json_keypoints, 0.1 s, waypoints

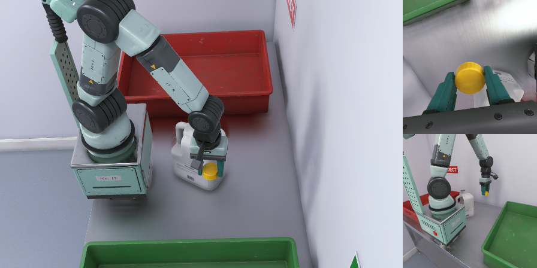R 310 -178 263, 0 0 -100, -99 14 0, 46. Camera 349 -949 1267, -5 67 -74, 100 1 -6
{"arm": {"points": [310.0, -177.8, 382.5, 343.0, -182.9, 262.6, 277.2, -173.5, 262.5]}}

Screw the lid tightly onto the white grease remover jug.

{"arm": {"points": [298.7, -135.6, 416.5, 325.6, -135.3, 296.6, 272.2, -136.6, 296.5]}}
